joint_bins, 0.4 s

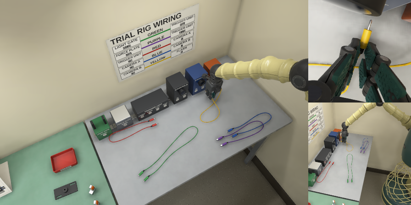R joints 125 2 2 80 -6 -41 11, 904 -232 55, 8 -2 -100, -13 -99 0, 11. Torso joints 581. Base. Camera 360 460 1264, 49 -26 -83, -57 -82 -7

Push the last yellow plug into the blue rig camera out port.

122 128 128 117 129 121 129 0 128 128 128 128
